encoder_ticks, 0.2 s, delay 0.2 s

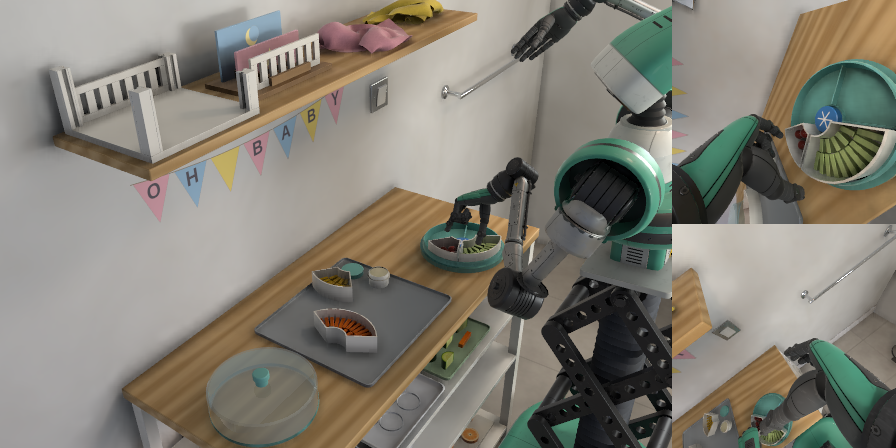R joints 29 107 15 119 -66 74 -76, 403 -270 494, 33 73 -60, 66 -63 -41, 96, tips 15 -12 123, 21 106 124, 4 106 125, -13 107 122, -28 104 102. L joints 27 14 -55 123 -18 -113 28, 388 59 97, 6 46 -89, -99 14 0, 55, tips 15 1 125, 15 -95 125, 6 -44 72, -10 -41 63, -22 -40 56. Torso joints 316. Base. Camera -252 1417 1007, 53 -68 -51, -80 -59 -4
2376,3270,2218,3397,1296,2889,1186,96,15,-12,123,21,106,124,4,106,125,-13,107,122,-28,104,102,2352,2207,1417,3443,1842,757,2366,55,15,1,125,15,-95,125,6,-44,72,-10,-41,63,-22,-40,56,316,0,0,2048

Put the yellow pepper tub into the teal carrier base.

2374,3272,2220,3396,1297,2888,1186,96,15,-12,123,21,106,124,4,106,125,-13,107,122,-28,104,102,2332,2159,1630,3350,1797,738,2448,56,15,1,125,15,-95,125,6,-43,74,-10,-40,66,-22,-40,59,316,0,0,2048
